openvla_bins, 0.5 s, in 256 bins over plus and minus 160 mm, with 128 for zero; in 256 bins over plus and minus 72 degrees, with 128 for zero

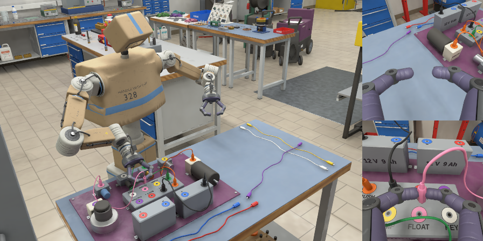R -147 249 1348, 54 69 -49, -82 28 -50, 7, tips 0 -13 129, 0 11 130. L 164 -24 1637, 8 82 -57, -100 7 -5, 26, tips 0 22 130, 0 -21 130. Base. Camera 906, -4 -90 -44

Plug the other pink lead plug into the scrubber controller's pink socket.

128 129 131 127 130 126 0 128 128 128 128 128 128 128 128 128 128 128 128 53 128 128 128 128 128 128 128 128 128
